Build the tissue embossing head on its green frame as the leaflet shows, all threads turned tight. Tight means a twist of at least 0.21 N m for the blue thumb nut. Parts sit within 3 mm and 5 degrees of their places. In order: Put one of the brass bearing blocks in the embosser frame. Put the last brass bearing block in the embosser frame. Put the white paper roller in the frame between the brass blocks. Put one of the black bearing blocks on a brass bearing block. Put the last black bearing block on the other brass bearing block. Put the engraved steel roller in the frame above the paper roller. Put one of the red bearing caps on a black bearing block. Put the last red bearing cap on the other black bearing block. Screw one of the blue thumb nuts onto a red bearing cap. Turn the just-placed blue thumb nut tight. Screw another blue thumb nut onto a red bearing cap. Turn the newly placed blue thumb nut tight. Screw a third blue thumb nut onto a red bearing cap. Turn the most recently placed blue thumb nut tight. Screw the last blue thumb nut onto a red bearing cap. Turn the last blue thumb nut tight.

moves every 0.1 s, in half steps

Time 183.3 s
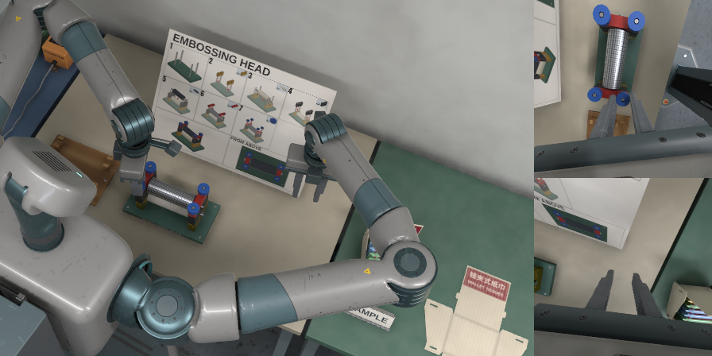C560 R565882459500600500598501482038e597808380 L468880458499600500482500402027e413801521

L498502500500616500500
L498502500500572500500
hold
hold
hold
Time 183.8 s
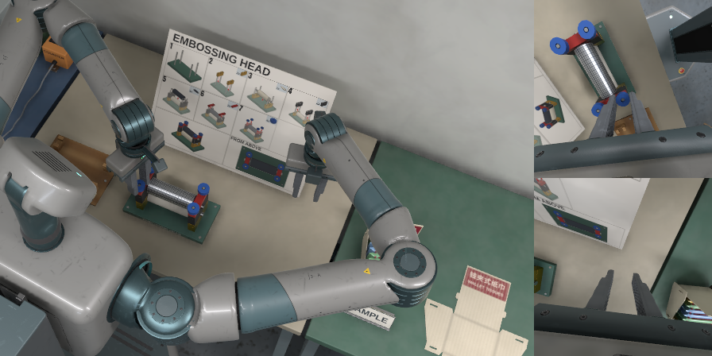C560 R565882459500600500598501482038e597809380 L468880458500600501436500423027e413803521

hold
L498498500
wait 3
L498500500500454500511
L498500500498406498500
L496500499498368498500e494488497
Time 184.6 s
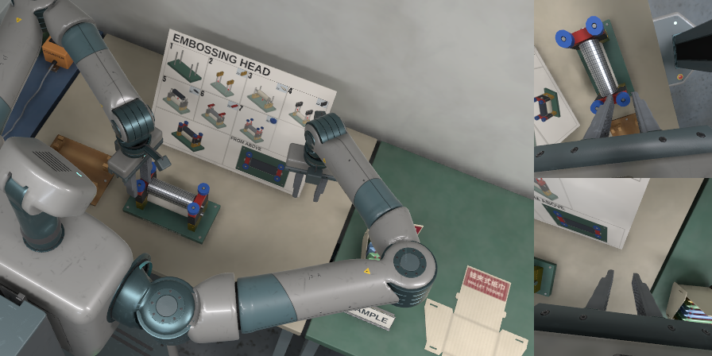C560 R565882459500600500598501482038e597808380 L468880458500600500452500412038e413802521

L496500499498354498500
L496500497500350500500
L498500498500350500500e500486498
L498500498500350500500
L498498500498350500500e497480495
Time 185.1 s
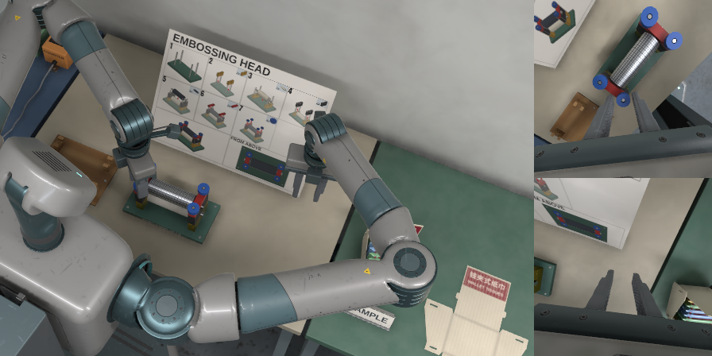C560 R565882459500600500598501482038e597809380 L468880458500600501552500415038e413799521

L496498499498350500500
L498498500498350500500
L498500500500350500500e501484496
L498500498500350500500
L498498498500350500500e499476496
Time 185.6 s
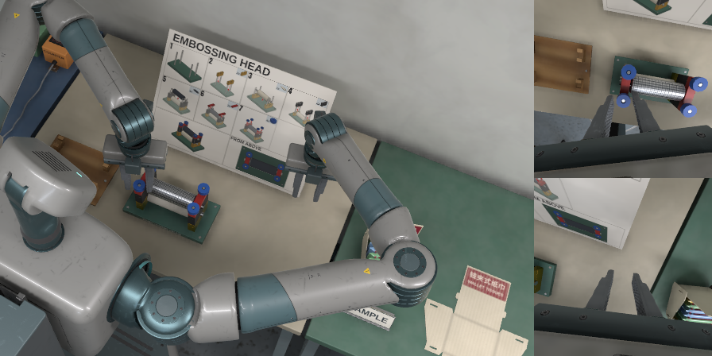C560 R565882459500600500598501482038e597808380 L468880458500600500600500504038e413795520

L498498498500350500500
L498498500500350500500
L498500500500350500500e496480497
L496498499500350498500
L496498497500350498500
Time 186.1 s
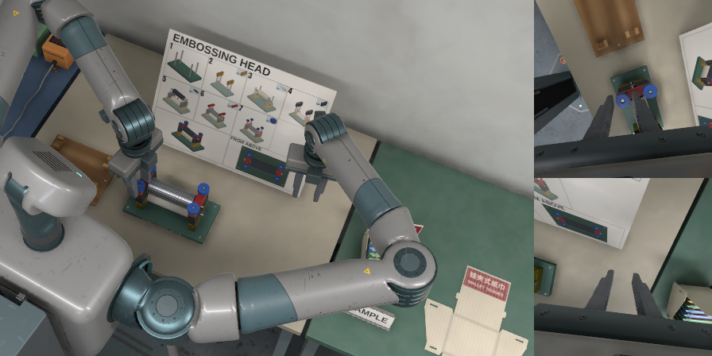C560 R565882459500600500598501482038e597809380 L468880458500600500545500589038e414791519

L496498497500350500500e499478494
L498498500500350500500
L498498500500350500500
L498500500500352500500e499478494
L498500500500352500500
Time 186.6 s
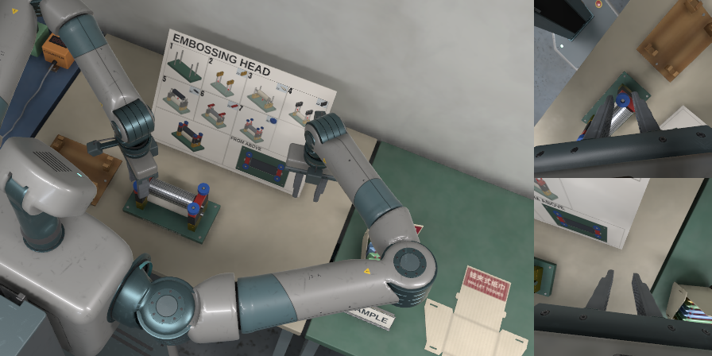C560 R565882459500600500598501482038e597809380 L468880458500600500444500583038e414786517

L498498498500350498500
L496498497500350500500e500476492
L496498499500350500500
L498498500500354500500
L498498500500418500500
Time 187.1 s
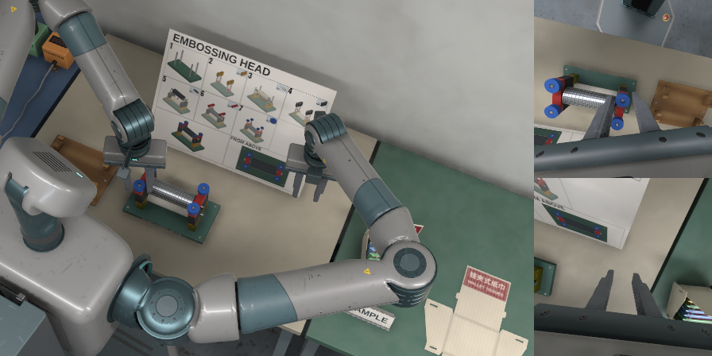C560 R565882459500600500598501482038e597809380 L468880458500600500400500492038e414781515

L498498500500510500462e500502502
L496500499500590500500e497516507
L496500499500632500500
L496500499500646498500
L496500499500650498500e496528511
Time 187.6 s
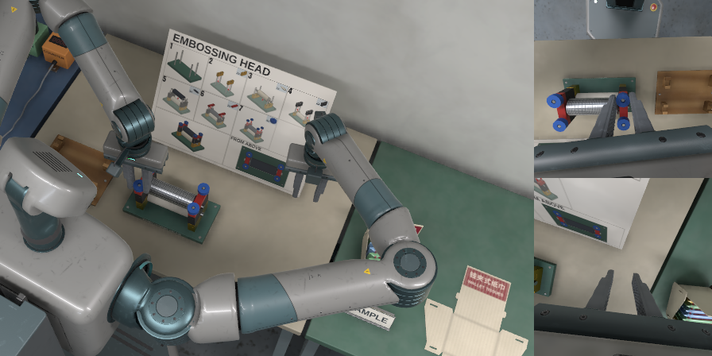C560 R565882459499600500598501482038e597809380 L468880458500600500406500535027e414783516

L496500499500652500500
L496500499500652500500
L496500499500650500500e496530511
L496500499500650500500
L496500499500650500500e496526509
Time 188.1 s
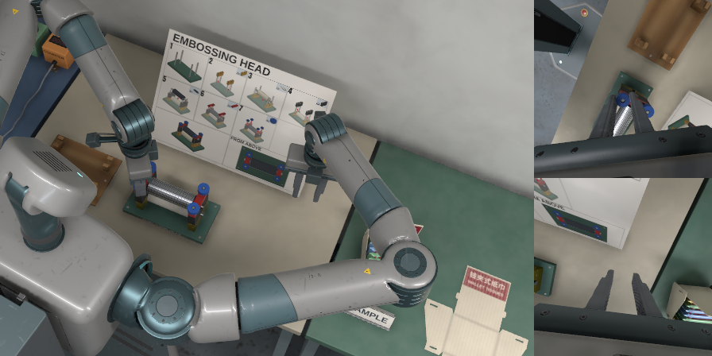C560 R565882459500600500598501482038e597808380 L468880458500600500486500599027e414788518

L496500499500650500500
L496500499500650500500e497522507
L496500499500650500500
L496500499500652500500e497520507
L496500499500652500500
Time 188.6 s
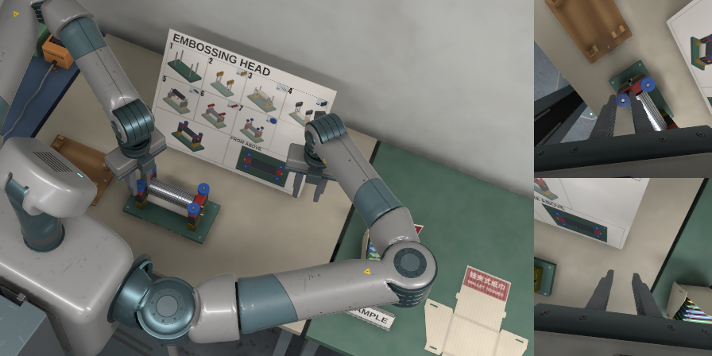C560 R565882459500600500598501482038e597809380 L468880458500600500580500560027e413793519

L496500499500650500500
L496500499500650500500e497524507
L496500499500650500500
L496500499500650500500e497518506
L498500500500650500500
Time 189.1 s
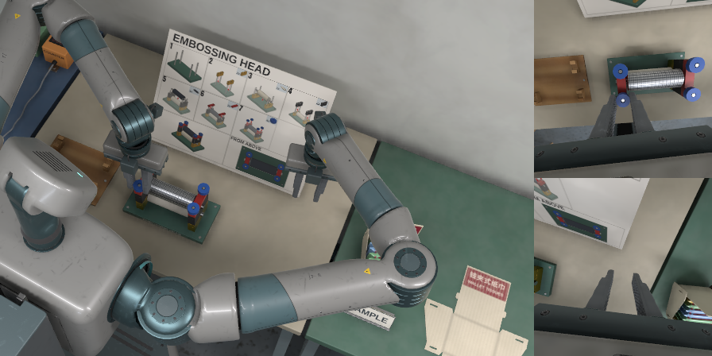C560 R565882459499600500598501482038e597808380 L468880458500600500591500459027e413797520

L498500500500650500500
L498500500500652500500e497518506
L498500500500652500500
L498500500500652500500
L498500500500650498500e497520504
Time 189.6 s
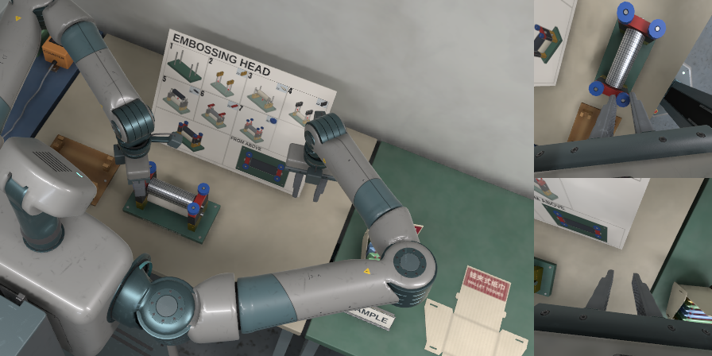C560 R565882459500600500598501482038e597809380 L468880458500600500508500400027e413801521

L498500500500650498500
L498500500500608500500
L498500500500518500500
L498500500500432500511e498494500
L498500500500376500500
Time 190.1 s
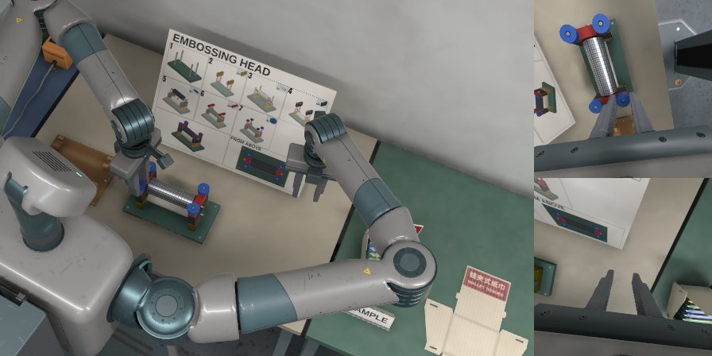C560 R565882459500600500598500482038e597808380 L468880458500600500459500409028e413802521

L496500499500356500500
L496498497500350498500e496486499
L496498497500350498500e496480497
L498498500500350500500
L498498500498350500500
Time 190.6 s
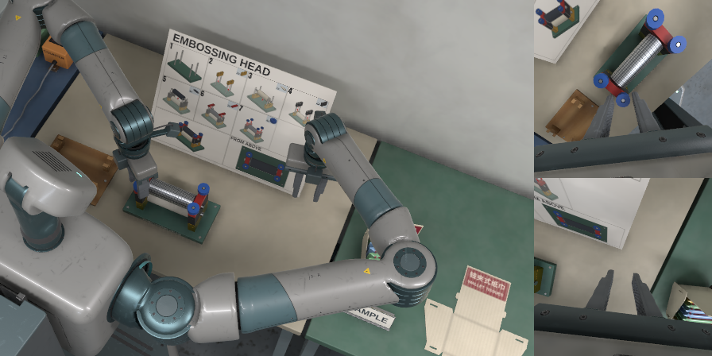C560 R565882459500600500598501482038e597809380 L468881458500600501558500418038e413799521

L498498500498350500500e497480495
L498498500500350500500
L496498499500350500500
L498498498500348500500
L498496498500348498500e496482497
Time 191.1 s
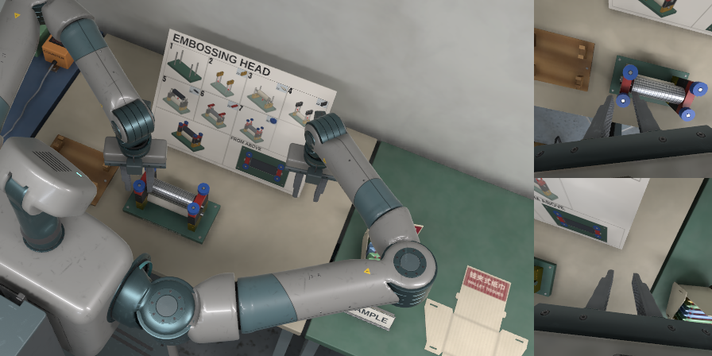C560 R565882459500600500598501482038e597809380 L468880458500600500599500511038e413795520

L498498500500350500500
L496498499500350500500e497476495
L496498499498350500500
L496498499500350498500
L498498498500350500500e501480494
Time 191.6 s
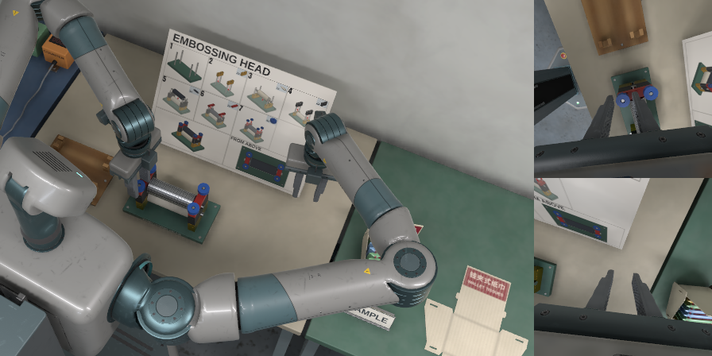C560 R565882459500600500598501482038e597809380 L468880458500600500538500592038e413791519

L498498500500350500500
L498498500500350500500e499476494
L498500498500350500500
L496500499500350500500e502476490
L498498500500348500500
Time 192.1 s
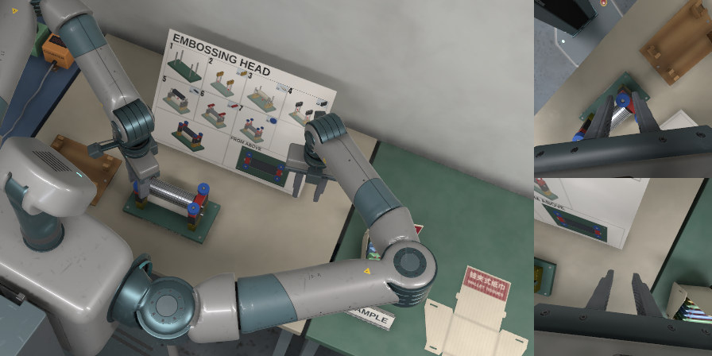C560 R565882459500600500598501482038e597808380 L468880458500600500438500578038e414786517

L498498500500348498500
L498498500500350500500e502476490
L498498498500350500500
L498498500500360500500
L496498499500402500500
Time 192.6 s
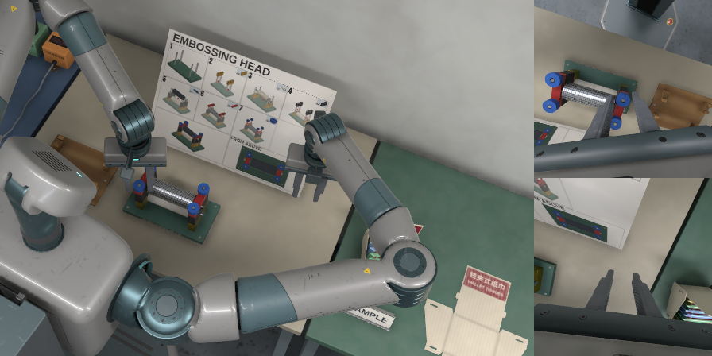C560 R565882459500600500598501482038e597808380 L468880458500600500401500484038e414780515

L496498499500448500500
hold
hold
hold
L498500498500508500462
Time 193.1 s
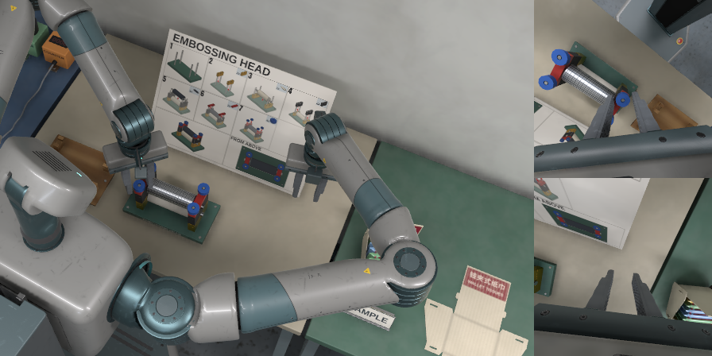C560 R565882459500600500598501482038e597808380 L468880458500600500408500462038e414779514

L498500500500546500500e497508504
L498500500500592500500
L496500499500628500500
L496500499500644498500e493528513
L496500499500650500500
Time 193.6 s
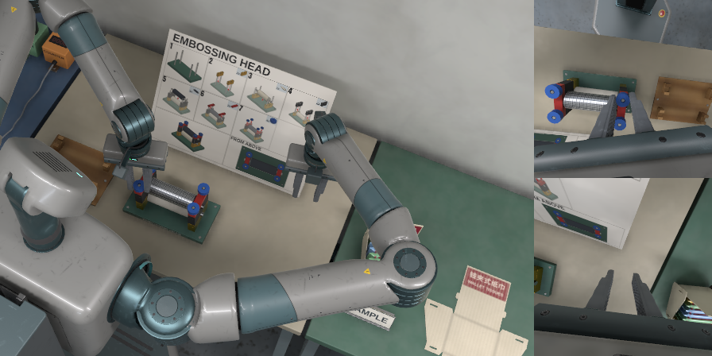C560 R565882459500600500598501482038e597809380 L468880458500600500402500521026e414783516

L496500499500652500500
L496500499500652498500e496528509
L496500499500650498500
L496500499500650498500
L496500499500650500500e496526509
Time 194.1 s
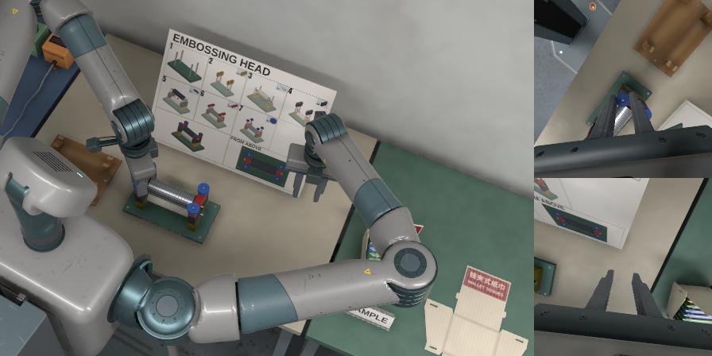C560 R565882459499600500598501482038e597809380 L468880458500600500471500596026e414788518

L496500499500650500500
L496500499500650500500e499520506
L496500499500650500500
L496500499500650500500
L496500499500650500500e499522506
